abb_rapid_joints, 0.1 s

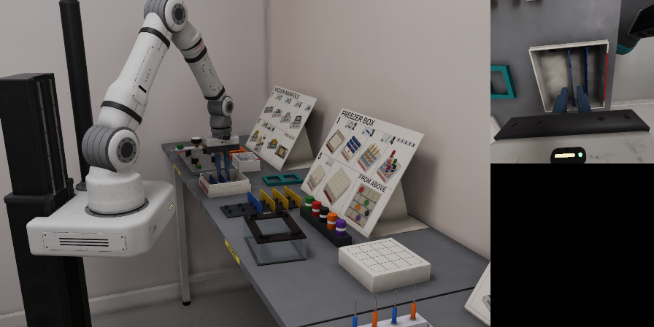R joints -62 31 116 1 33 127, 276 416 910, -1 0 -100, -91 -42 1, 17. Torso joints 530. Base. Camera 554 -1178 1410, -12 95 -28, 99 12 -3
MoveAbsJ [-62.4,30.9,116.5,0.5,32.8,127.4], vmax, fine, tool0;
g_MoveTo 16.8;
Set_torso [530.2];
Set_base [0.0,0.0,0.0];

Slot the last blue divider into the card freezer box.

MoveAbsJ [-61.0,27.0,116.9,0.5,36.3,126.0], vmax, fine, tool0;
g_MoveTo 21.8;
